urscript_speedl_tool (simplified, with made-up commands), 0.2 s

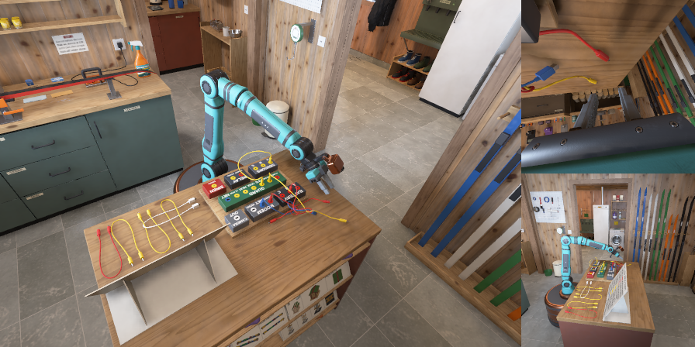R 350 886 883, 61 65 -45, 60 0 80, 38. Base. Camera 979, 3 67 74, 100 -4 0

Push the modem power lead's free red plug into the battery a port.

speedl(in_tool([0.037, -0.001, 0.027, 0.00, 0.00, 0.00]), a=5)
rq_move(168)
set_base([0.000, 0.000, 0.00])
